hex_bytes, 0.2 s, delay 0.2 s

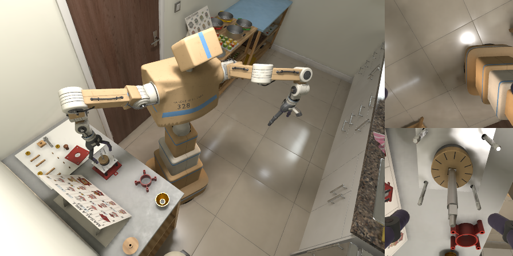R -397 1123 616, 27 95 -17, 53 0 85, 84, tips 0 -50 146, 0 50 147. L 600 902 789, 0 100 0, -86 0 -50, 126, tips 0 75 146, 0 -74 147. Base. Camera 1305, 8 79 60, 99 -10 0

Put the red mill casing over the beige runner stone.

8117FF7FF8008008005598008008008008008007EE80B7F880080080000080080080080080080088E8657D3
